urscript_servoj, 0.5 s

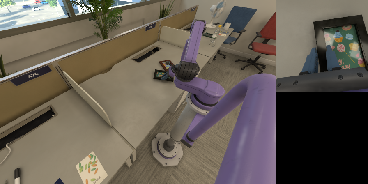R joints -11 81 63 112 82 35 0, 357 -234 34, 53 20 -82, 48 -87 9, 24. Camera 32 481 674, 44 -50 -75, -74 -67 0
servoj([-0.1868, 1.4062, 1.1024, 1.9503, 1.4268, 0.6095, -0.0055])
rq_move(190)

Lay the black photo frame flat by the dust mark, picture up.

servoj([-0.1657, 1.3862, 0.9851, 2.0256, 1.3719, 0.6186, 0.0595])
rq_move(255)
